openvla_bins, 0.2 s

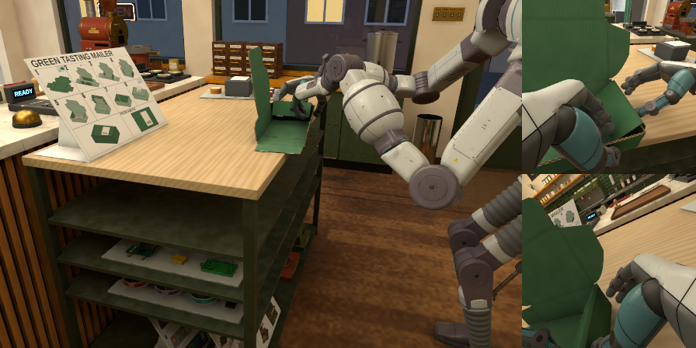R 111 -269 1477, -28 79 -55, -93 -9 35, 74, tips 21 9 153, 30 103 155, 6 103 155. L 175 -222 1377, 13 58 81, 97 10 -22, 24, tips 22 -36 153, 30 -81 155, 6 -80 154. Base. Camera 1240, 1 -92 -39

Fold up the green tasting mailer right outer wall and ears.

126 128 128 128 127 128 174 128 127 128 128 129 128 128 129 128 128 128 128 128 128 128 48 128 128 128 128 128 128 128 128 128 128 128 128
